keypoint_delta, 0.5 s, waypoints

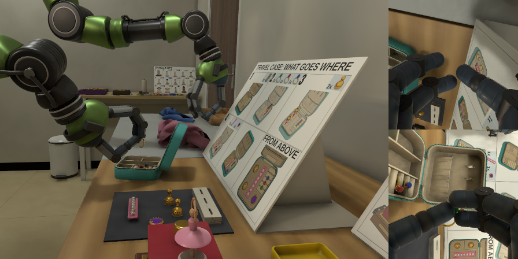R -109 143 613, 75 35 56, 32 -94 16, 0, tips 0 -8 128, 12 5 129, -12 8 131. L 28 117 797, -19 96 -23, 95 23 19, 5, tips 0 12 145, 12 -18 147, -12 -2 143. Base. Camera 1040, 1 20 98, 100 -3 0

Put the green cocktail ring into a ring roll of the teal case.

R494507529524493466529497449t500501499i500501500m500495497 L485504508505498484497495483t500500500i500500500m500500500 B500500500
